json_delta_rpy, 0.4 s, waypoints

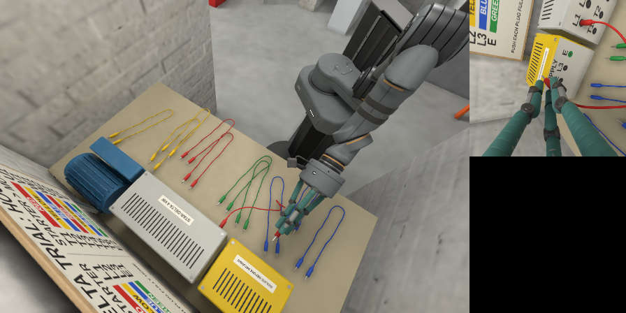R 420 475 233, 70 52 -49, 32 -84 -43, 16. Base. Camera 585 518 831, -13 -43 -90, -97 25 3

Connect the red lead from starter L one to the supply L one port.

{"arm": {"position": {"x": -17.2, "y": 56.1, "z": -76.0}, "rotation": {"roll": -2.4, "pitch": 3.3, "yaw": 4.5}, "grip": 0.00}}
